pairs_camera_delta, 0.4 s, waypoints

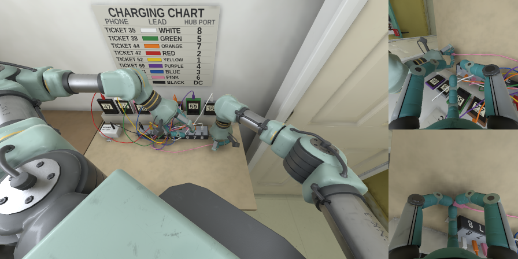R 110 71 703, -1 64 77, -100 0 -2, 10, tips 0 -11 131, 13 6 133, -13 6 133. L -27 -1 549, 62 52 59, -69 71 9, 32, tips 0 24 147, 20 -12 147, -21 -12 147. Base. Head 33 50. Camera 599, 0 -64 -77

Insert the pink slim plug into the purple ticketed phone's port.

R: position x=+11 y=-20 z=-45 rotation rx=-0.2 ry=-16.3 rz=+14.3 grip=-10 thumb thumb_x=+0 thumb_y=+1 thumb_z=-1 index index_x=-6 index_y=-1 index_z=-3 middle middle_x=+6 middle_y=-2 middle_z=-3 | L: position x=+69 y=+0 z=-3 rotation rx=+0.4 ry=+0.0 rz=+0.0 grip=+1 thumb thumb_x=+0 thumb_y=+0 thumb_z=+0 index index_x=+0 index_y=+0 index_z=+0 middle middle_x=+0 middle_y=+0 middle_z=+0 | base forward=+0 left=+0 turn_left=+0.0 | head pan=-0.2 tilt=+0.0
